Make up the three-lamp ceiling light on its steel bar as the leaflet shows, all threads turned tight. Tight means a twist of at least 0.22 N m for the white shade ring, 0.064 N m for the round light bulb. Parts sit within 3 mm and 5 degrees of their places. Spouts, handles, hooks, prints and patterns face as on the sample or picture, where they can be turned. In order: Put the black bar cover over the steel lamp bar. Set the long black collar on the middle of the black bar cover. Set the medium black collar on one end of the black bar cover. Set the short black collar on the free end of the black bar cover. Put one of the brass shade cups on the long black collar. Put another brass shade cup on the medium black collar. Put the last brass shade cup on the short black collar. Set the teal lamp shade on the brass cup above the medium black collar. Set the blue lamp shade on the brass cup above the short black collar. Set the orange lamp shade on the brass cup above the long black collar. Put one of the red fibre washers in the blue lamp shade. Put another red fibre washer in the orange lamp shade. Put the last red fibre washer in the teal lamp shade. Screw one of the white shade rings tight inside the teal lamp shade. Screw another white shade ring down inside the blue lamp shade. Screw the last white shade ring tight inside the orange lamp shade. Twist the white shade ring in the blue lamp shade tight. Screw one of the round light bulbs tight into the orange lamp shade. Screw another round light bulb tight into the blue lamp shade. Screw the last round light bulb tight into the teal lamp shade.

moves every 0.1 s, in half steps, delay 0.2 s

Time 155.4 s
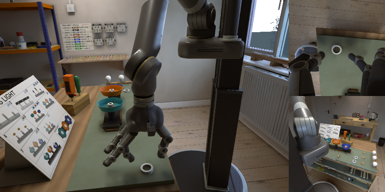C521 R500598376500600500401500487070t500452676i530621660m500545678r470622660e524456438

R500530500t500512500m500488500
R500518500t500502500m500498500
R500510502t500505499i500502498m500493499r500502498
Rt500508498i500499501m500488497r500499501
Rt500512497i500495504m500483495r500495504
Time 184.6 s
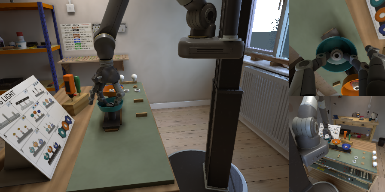C521 R459585460500600500408500540040t500467676i530595676m500530678r470594676e508432478

R500500498500394498500t500499500i500517491r500516492
R500500500500396500500i500519489m500501500r500521488
R502500500500394500500i500514490r500517489
R502500500500394500500i500509493
R500500500500396500500i500507494r500507495
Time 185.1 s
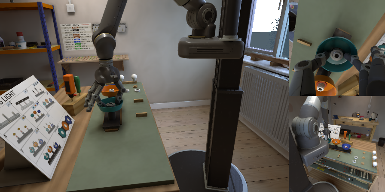C521 R459585459500600500417500445045t500464676i530611668m500533678r470610668e503432489

R500500500500396500500i500506495
R500500500500396500500r500503497
R500500500500394500500
R502500502500394498500
R502500502500396500500i500501499
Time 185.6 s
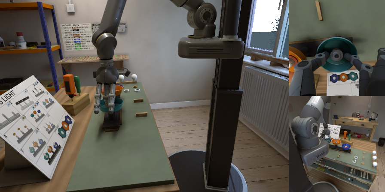C521 R460585459499600500504500400046t500464676i530622659m500533678r470622659e499434499

R500500500500396500500
R500500500500398500500r500501500
R500502502500408500500
R500502502500424500500
R500502500500456500500
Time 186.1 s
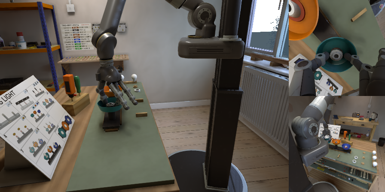C521 R460585459500600500587500451046t500464676i530623658m500533678r470624658e495438509

R500502500500486500500m500501500
hold
hold
R502502500t500504500i500501499m500496500r500501499
R502502500500504500500t500505500m500495500
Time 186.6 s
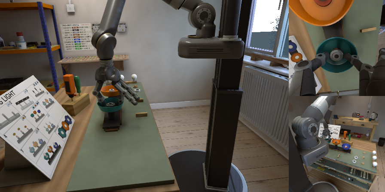C521 R460585459500600500599500486046t500464676i530624658m500533678r470624658e494440512

R500502500500512500500
R500502500500522502500t500499500m500495500
R502500500500550502500t500504499i500499501m500494498r500499501
R500500500500580500500t500512497i500494505m500483495r500495504
R500500500500594500500t500520494i500493506m500474490r500493506
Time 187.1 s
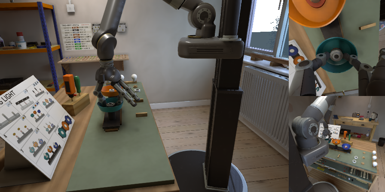C521 R460585459500600500596500472039t500466676i530624657m500528678r470625657e494439511

R500500500500596500500t500521493i500492506m500472489r500493506
R500500500500596500500t500521493i500492506m500471488r500492506
R500498500500596500500i500492506r500492506
R500498500500596500500i500492505r500492506
R500500500500594500500i500492505r500492505
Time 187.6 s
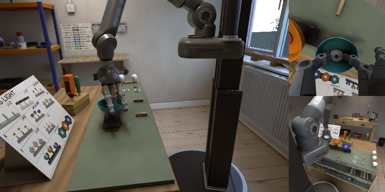C521 R460586459500600500537500407035t500469675i530614665m500527677r470615665e497436503

R500498502500584500500i500492505r500493505
R500498502500572500500i500492505
R500498502500566500500i500492504r500496502
R500498502500566500500t500518494i500493504m500473490r500501499
R498498502500568500500t500519494i500494503m500471489
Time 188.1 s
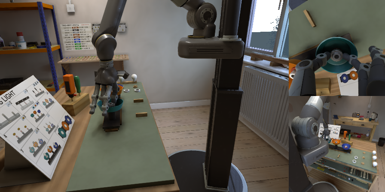C521 R459586459500600500459500409035t500469675i530602673m500527677r470606672e500434495

R498498502500568500500t500520493m500470488r500498501
R500498502500568500500t500520494
R500498502500564500500
R499500504500548500500
R499500504500532500500r500498501
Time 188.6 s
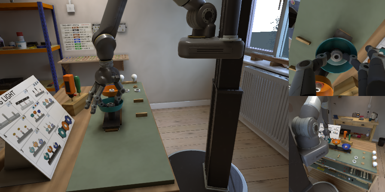C521 R459585459500600500412500452035t500470675i530595676m500527678r470603673e503433489

R500500502500526500500
R502500500500524500500
R500500500500498500500
R500500502500490500500r500498501
hold
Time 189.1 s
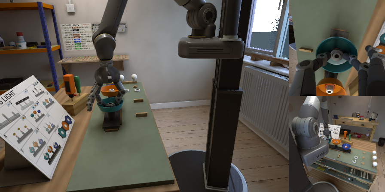C521 R459585459500600500403500476034t500470675i530595676m500527678r470601674e504432486

hold
hold
R500500500500504500500t500517495m500472490r500499500
R500500500500506500500t500508498m500487496
R500500500500506500500t500499500m500501500r500501500
R500498500500506500500t500498500m500502500
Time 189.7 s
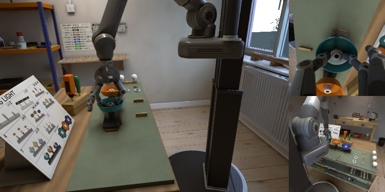C521 R459585459500600500404500472034t500470675i530595676m500527678r470599675e504432486

R500494500t500497500m500502500
R500488500t500497500m500503500
R500478500t500493500i500511494m500507500r500509494
R500464502t500494500i500517491r500512493
R501436510i500523486r500513491
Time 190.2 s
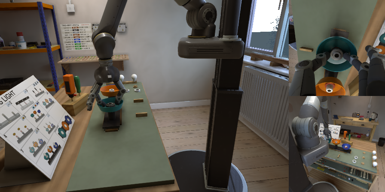C521 R459584460500600500403500476041t500466676i530595676m500531678r470600675e505431486

R502416524i500516489m500502500r500513491
R505428560500498500500i500509492r500511492
R506454596500496500500i500505496r500510492
R507486614500496500500i500505496
R508508620500496498500i500507494
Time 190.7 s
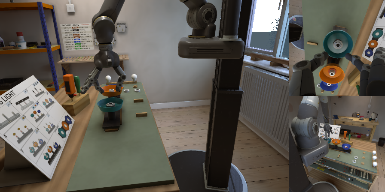C521 R460566469499600500403499475053t500461676i530618663m500537678r470620661e515418497

R510516620502496498500
R508516620502496500500r500501499
R510516620500496500500
R510518620
R508518620502496500500
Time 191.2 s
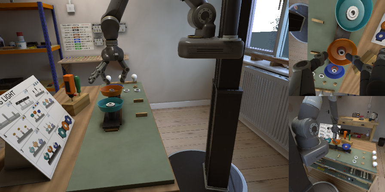C521 R462568499500600500404500471053t500461676i530624658m500537678r470624658e515416511

R510516620502496500500r500502498
R509516618500496500500
R508516620500496500500
R508518622
R508518620502496500500
